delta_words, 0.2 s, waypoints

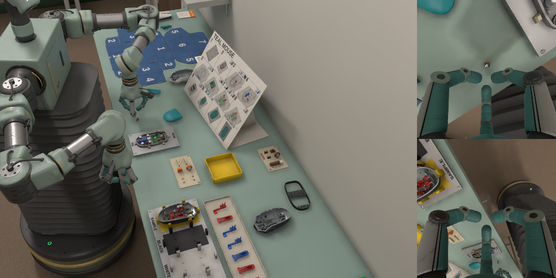R -261 1042 876, 0 100 0, -80 0 60, 21, tips 0 -18 132, 16 9 132, -16 9 132. L -288 1132 1314, 0 100 0, 10 0 -100, 18, tips 0 17 133, 15 -9 133, -14 -9 133. Base. Camera 1175, 1 70 72, 100 -1 0

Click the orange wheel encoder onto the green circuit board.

R right 0 close 1t500499500i500500500m500500501 L right 4 down 20 near 3 ccw 1 open 1t500500500i500500500m499500501 B500500500
